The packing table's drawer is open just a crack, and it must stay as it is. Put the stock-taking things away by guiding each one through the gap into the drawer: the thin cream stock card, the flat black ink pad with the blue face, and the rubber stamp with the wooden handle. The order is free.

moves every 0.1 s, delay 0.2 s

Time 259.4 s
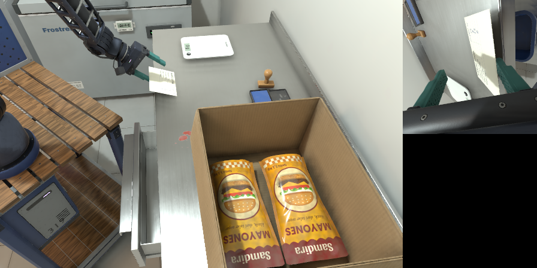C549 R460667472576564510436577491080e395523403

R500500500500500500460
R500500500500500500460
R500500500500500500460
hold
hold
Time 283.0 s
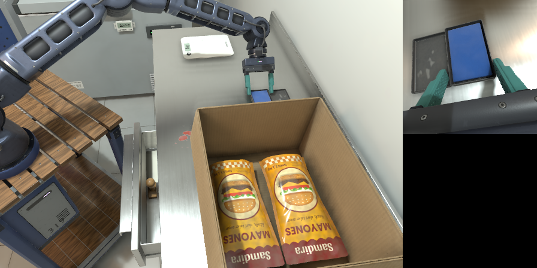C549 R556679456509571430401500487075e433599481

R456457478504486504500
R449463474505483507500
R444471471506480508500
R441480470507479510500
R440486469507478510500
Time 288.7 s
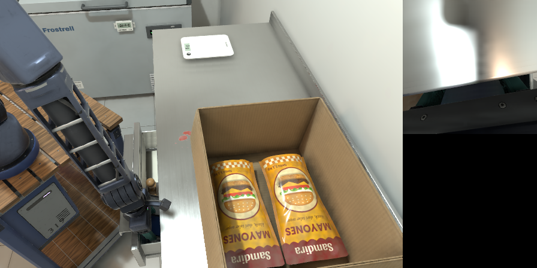C549 R464713342520598503514500401075e412538359

hold
hold
hold
hold
R498486500
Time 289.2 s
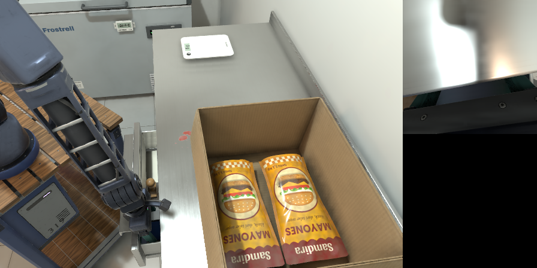C549 R464713342520598503513500401088e411538359

R497472500e486482527
R495459501e479474542
R494454502500500501500e476473549
R493451505500500503500e474473553
R492448507500500505500
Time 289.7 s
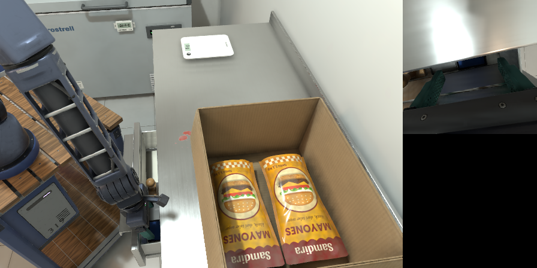C549 R463702342520598503513500401088e406531369

R490444508499500506500
R489441509499500507500
R488439509499500507500
R489440508499500507522
R490447506499500506500
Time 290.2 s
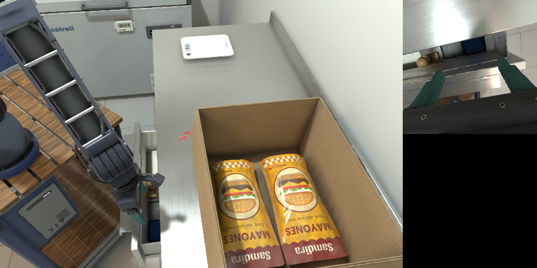C549 R460682345514599502514500401088e395523385

R492457505499500505500
R495473503
hold
R499496500
hold
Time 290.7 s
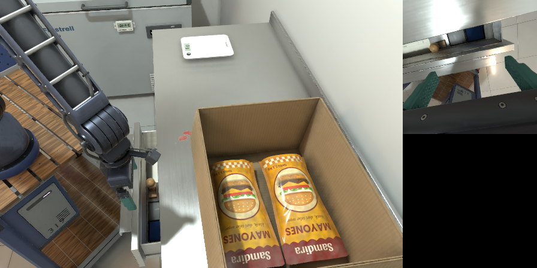C549 R456664347507600501513500401110e379516393

hold
hold
hold
hold
hold
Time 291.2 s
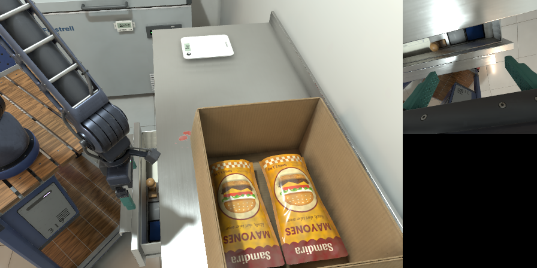C549 R456664347507600501513500401110e378515393

hold
hold
hold
hold
hold
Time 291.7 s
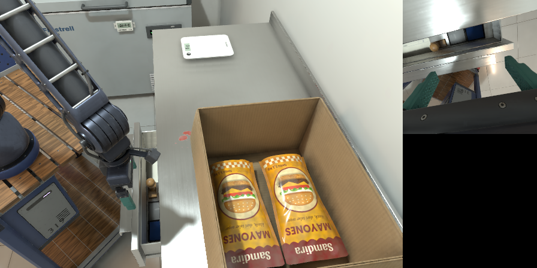C549 R456664347507600501513500401110e378516393

done
